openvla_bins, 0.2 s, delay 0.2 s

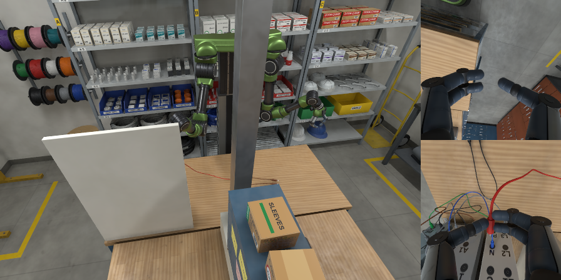R -226 102 1241, -4 84 54, 97 -9 21, 5, tips 0 -12 128, 12 10 130, -12 10 131. L 752 -92 1610, 10 89 44, 95 -22 22, 22, tips 0 20 130, 12 -19 131, -12 -19 130. Base. Camera 1113, -3 -78 -63

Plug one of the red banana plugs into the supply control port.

131 144 111 128 128 128 0 128 131 126 128 126 127 128 126 127 128 128 128 128 128 128 44 128 128 128 128 128 128 128 128 128 128 128 128
